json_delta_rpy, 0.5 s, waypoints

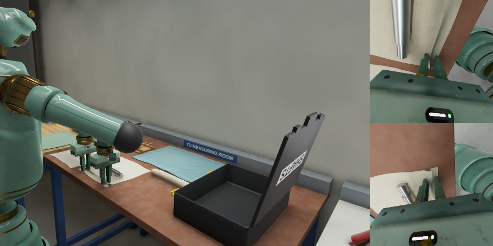R 327 -214 13, 0 0 -100, -100 0 0, 15. L 334 -41 13, 0 1 -100, -100 0 0, 15. Base. Camera -206 -1066 509, 75 62 -24, 65 -76 4

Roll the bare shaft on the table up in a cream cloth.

{"right": {"position": {"x": 7.7, "y": -0.3, "z": -2.4}, "rotation": {"roll": -0.6, "pitch": 0.4, "yaw": 0.5}, "grip": 0.00}, "left": {"position": {"x": 8.1, "y": 0.2, "z": -2.3}, "rotation": {"roll": 0.2, "pitch": -0.4, "yaw": 0.2}, "grip": 0.00}, "base": {"forward": 0.0, "left": 0.6, "turn_left": 0.0}}
